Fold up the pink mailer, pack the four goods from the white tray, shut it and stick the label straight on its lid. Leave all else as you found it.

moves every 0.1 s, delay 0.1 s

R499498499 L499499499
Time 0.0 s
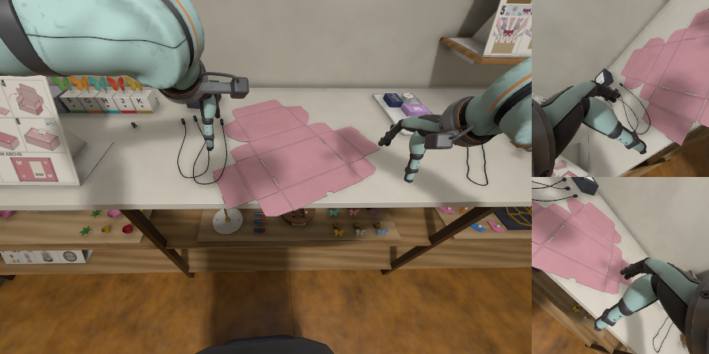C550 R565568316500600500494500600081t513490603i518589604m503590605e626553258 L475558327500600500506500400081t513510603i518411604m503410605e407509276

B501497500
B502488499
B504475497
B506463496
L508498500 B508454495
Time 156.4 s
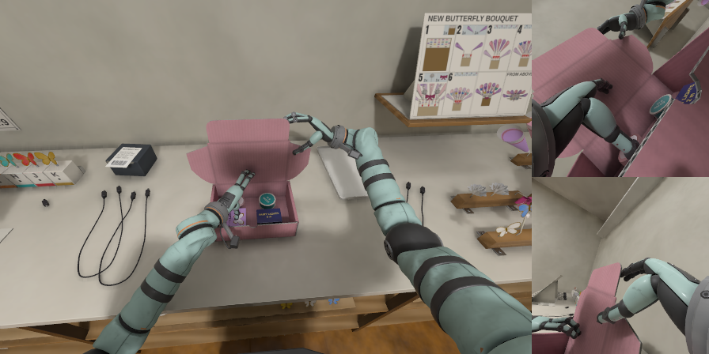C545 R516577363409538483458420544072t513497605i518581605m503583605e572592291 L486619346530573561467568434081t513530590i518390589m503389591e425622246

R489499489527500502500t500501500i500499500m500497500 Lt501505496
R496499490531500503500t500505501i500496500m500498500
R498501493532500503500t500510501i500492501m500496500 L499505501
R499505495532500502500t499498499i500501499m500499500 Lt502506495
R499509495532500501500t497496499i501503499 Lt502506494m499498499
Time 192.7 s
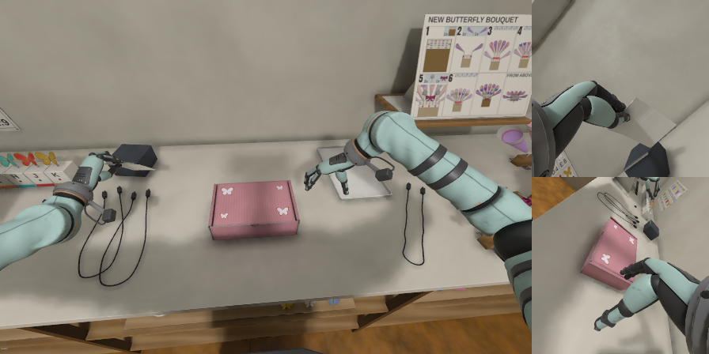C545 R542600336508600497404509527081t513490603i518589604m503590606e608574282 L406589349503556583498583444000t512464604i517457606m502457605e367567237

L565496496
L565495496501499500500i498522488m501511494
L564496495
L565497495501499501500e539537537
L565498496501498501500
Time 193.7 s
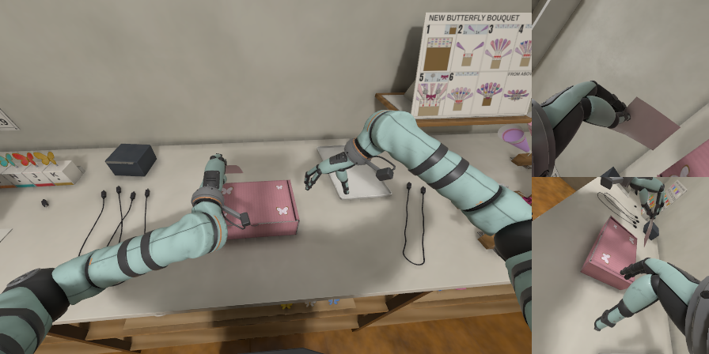C545 R542600336508600497404509527081t513490603i518589604m503590606e608573281 L477587344497554584502584446000t514463604i518457605m507457606e408597272

L549503496501499500500
L530510497
L510516497501500500500
L500518494502501500500
L498517490502501499500
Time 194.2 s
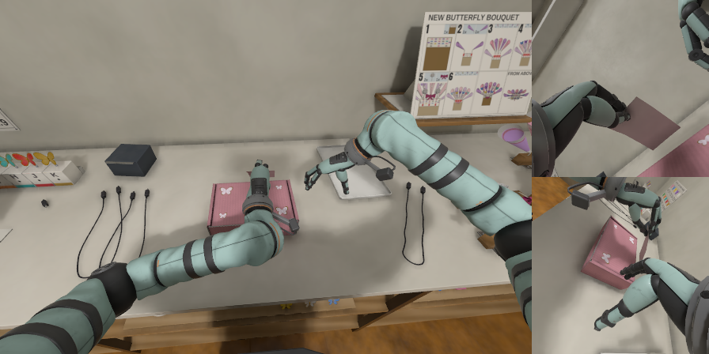C545 R542600336508600497404509527081t513490603i518589604m503590606e607573281 L498591342494552585503585448000t514463604i518457606m507457606e429603275

L499516486502501499500
L500515484503500500500
L501516484503500501500
L500516484503500500500e499507491
L499516486
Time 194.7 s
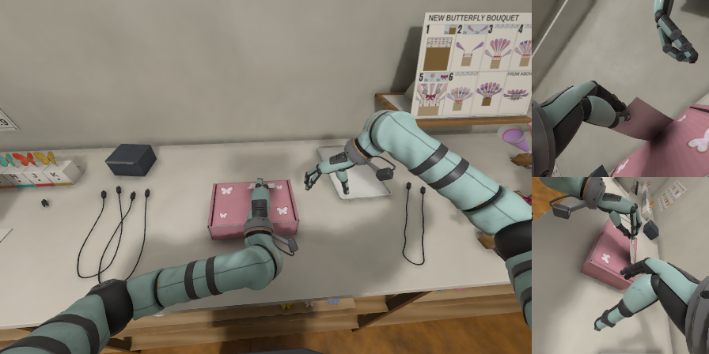C545 R542600336508600497404509527081t513490603i518589604m503590606e608574281 L498601336495548587502588452000t514463604i518457606m507457606e428609269

L499518488502500500500
L500519490
L500518492502500500500
L500512495
hold
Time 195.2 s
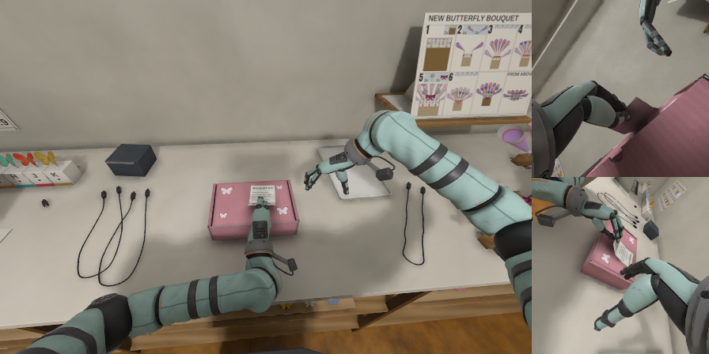C545 R542600336508600497404509527081t513490603i518589604m503590606e608574281 L498611330495545589502589455000t514463604i518457606m507457606e427613264

L499500498
Lt505469481m497512493
L499499499
hold
hold
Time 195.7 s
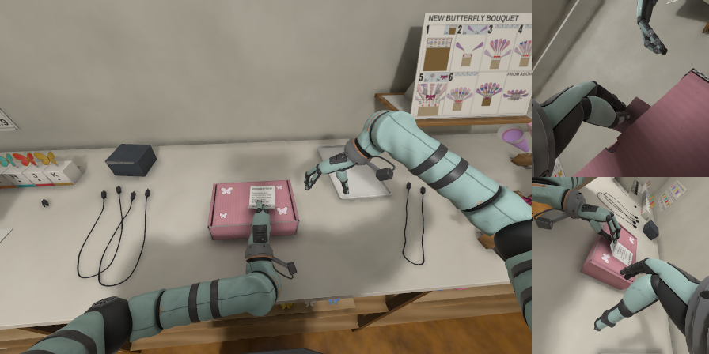C545 R542600336508600497404509527081t513490603i518589604m503590606e608574281 L498613330496544589502590456000t513463604i518457606m505456606e427613264

Lm500511494
hold
L498499500
L497499500
hold
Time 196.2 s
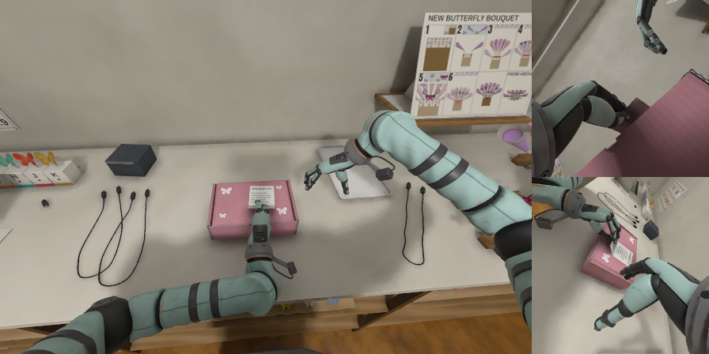C545 R542600336508600497404509527081t513490603i518589604m503590606e607574281 L498613330495544589502590456000t513463603i518457606m503456606e427613264

hold
hold
L499497499501499500500
L498496499501498500500
L498496498500496500500
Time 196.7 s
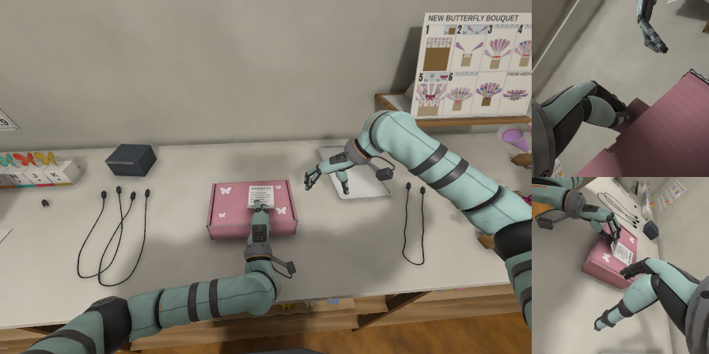C545 R542600336508600497404509527081t513490603i518589604m503590606e607574281 L498613330495544590502590456000t513463603i518457606m503456606e427613264

L498497498500495500500
L498498498
L499498498500498500500
hold
hold
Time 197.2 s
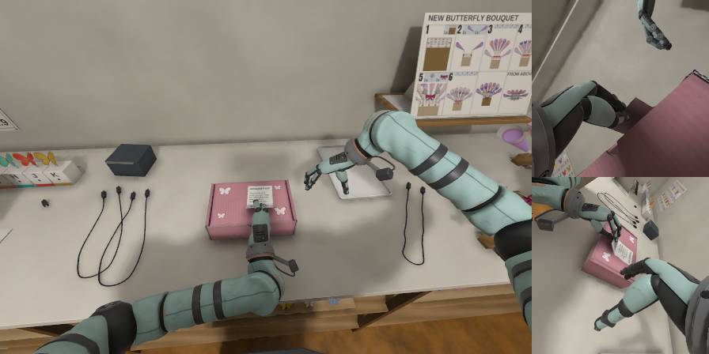C545 R542600336508600497404509527081t513490603i518589604m503590606e607574281 L497612330489544589505590456000t513463603i518457606m503456606e430615262

L499494499
L499490499
L498492499500498499500
L498497499500496499500
L498499498
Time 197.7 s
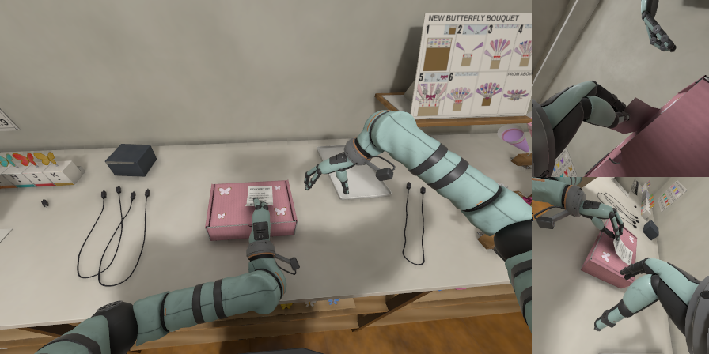C545 R542600336508600497404509527081t513490603i518589604m503590606e608574281 L497610330489544589506590456000t513463603i518457606m503456606e430615262

L498498498501497500500e502499502
Le502499502
L499499499500499500500
hold
hold
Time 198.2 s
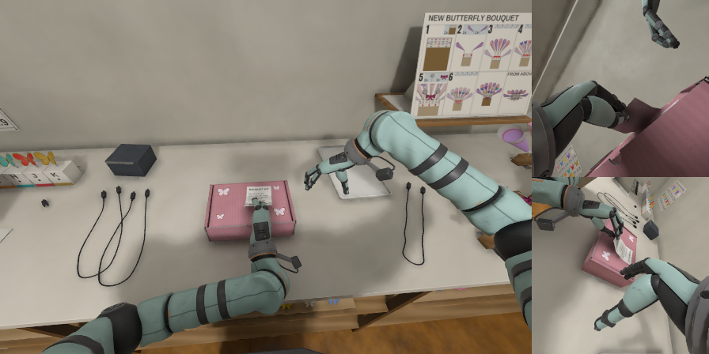C545 R542600336508600497404509527081t513490603i518589604m503590606e607574281 L496610329485544589508590457000t513463603i518457606m503456606e432615261

L499498499
hold
R496499500 Lm502512493
R477504504
R457510509
